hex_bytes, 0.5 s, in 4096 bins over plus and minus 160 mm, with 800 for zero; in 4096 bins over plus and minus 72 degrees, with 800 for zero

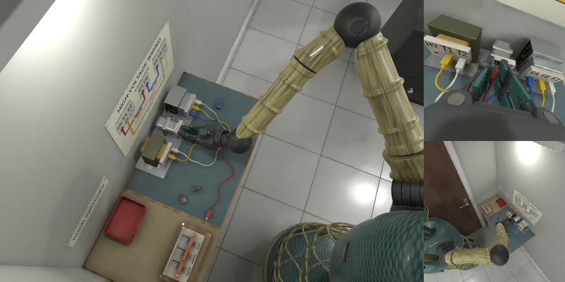R -59 1150 485, -80 50 32, 38 1 93, 13. Camera 1229, 3 93 37, 100 -3 0

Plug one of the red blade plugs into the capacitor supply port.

8347FD852800800800FFF
